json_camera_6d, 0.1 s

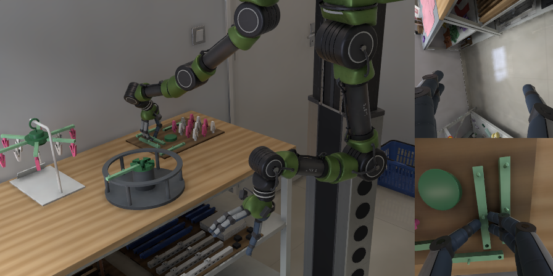R -248 -8 2318, 5 91 41, -73 31 -61, 10, tips 0 -13 146, 12 13 147, -12 14 147. L 70 280 1399, -60 80 2, 67 49 56, 126, tips 0 75 145, 12 -74 147, -12 -74 147. Base. Camera 955, -5 -91 -41
{"right": {"position": [-0.248, -0.008, 2.318], "rotation": [0.682, 0.270, -0.680, -0.730, 0.313, -0.608], "gripper": 0.010, "thumb": [0.000, -0.013, 0.146], "index": [0.012, 0.013, 0.147], "middle": [-0.012, 0.014, 0.147]}, "left": {"position": [0.070, 0.280, 1.399], "rotation": [-0.441, -0.344, 0.829, 0.670, 0.488, 0.559], "gripper": 0.126, "thumb": [0.000, 0.075, 0.145], "index": [0.012, -0.074, 0.147], "middle": [-0.012, -0.074, 0.147]}, "base": [0.000, 0.000, 0.000]}

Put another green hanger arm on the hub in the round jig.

{"right": {"position": [-0.251, -0.033, 2.297], "rotation": [0.637, 0.325, -0.699, -0.771, 0.285, -0.570], "gripper": 0.000, "thumb": [0.000, -0.006, 0.143], "index": [0.012, 0.007, 0.145], "middle": [-0.012, 0.006, 0.145]}, "left": {"position": [0.070, 0.279, 1.399], "rotation": [-0.441, -0.345, 0.828, 0.669, 0.488, 0.560], "gripper": 0.126, "thumb": [0.000, 0.075, 0.145], "index": [0.012, -0.074, 0.147], "middle": [-0.012, -0.074, 0.147]}, "base": [0.000, 0.000, 0.001]}
